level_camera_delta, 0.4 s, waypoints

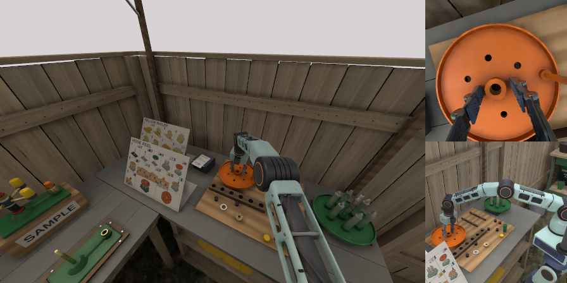R 160 670 635, 6 99 15, 89 1 -46, 57. Base. Camera 727, 0 57 82, 100 0 0

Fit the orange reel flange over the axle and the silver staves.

R500501501500500500460 B500500500
